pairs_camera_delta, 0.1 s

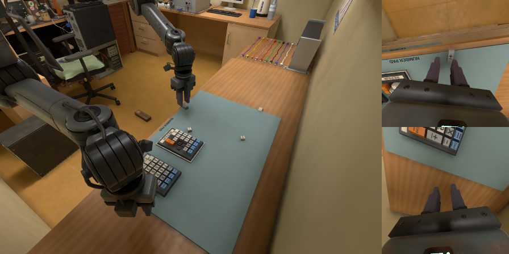R -120 193 421, -2 70 71, 100 3 -1, 28. L -33 -116 792, -2 70 71, 76 -45 47, 28. Base. Camera 537, 2 -70 -71

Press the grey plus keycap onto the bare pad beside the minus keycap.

R: position x=+0 y=+0 z=+0 rotation rx=-0.1 ry=+0.0 rz=+0.0 | L: position x=+3 y=-5 z=+15 rotation rx=+0.5 ry=-3.0 rz=-3.3 | base forward=+0 left=+0 turn_left=+0.0
